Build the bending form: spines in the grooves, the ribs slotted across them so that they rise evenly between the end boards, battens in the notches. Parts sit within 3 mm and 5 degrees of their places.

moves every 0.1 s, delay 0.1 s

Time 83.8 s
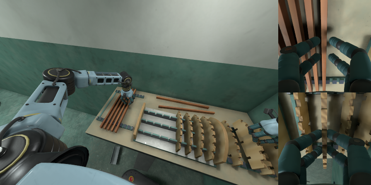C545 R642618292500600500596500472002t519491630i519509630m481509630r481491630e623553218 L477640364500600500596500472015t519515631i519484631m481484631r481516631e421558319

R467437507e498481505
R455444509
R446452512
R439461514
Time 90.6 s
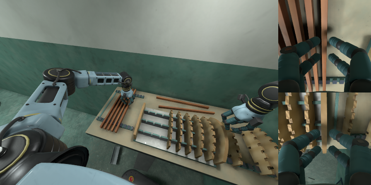C545 R612606298500600500596500472015t519485631i519516631m481515631r481485631e622549222 L477641364500600500596499472015t519515631i519484631m481484631r481516631e421558319

R566519482e503505483
R566519482
R566519482500500500500
R565518482
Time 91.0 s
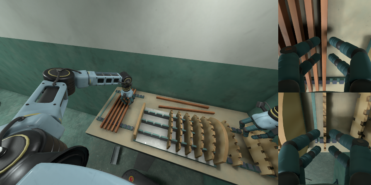C545 R633612293500600499596500472015t519485631i519516631m481515631r481485631e623551217 L477640364500600500596500472015t519515631i519484631m481484631r481516631e421558319

R565518482
R565519482
R565518482
R560517484
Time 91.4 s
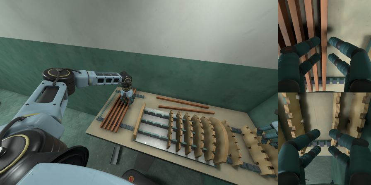C545 R652618288499600499596501472015t519485631i519516631m481515631r481485631e623553217 L477640364500600500596500472015t519515631i519484631m481484631r481516631e421557319

R552515486
R540511489
R528508492
R515504496501500499500
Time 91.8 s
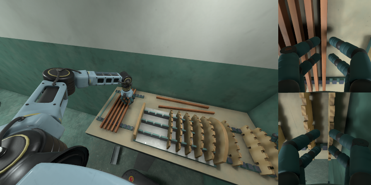C545 R669623283499600499596501472015t519485631i519516631m481515631r481485631e621556224 L477640364500600500596500472015t519515631i519484631m481484631r481516631e421557319

R506502498
hold
hold
hold
R498507500
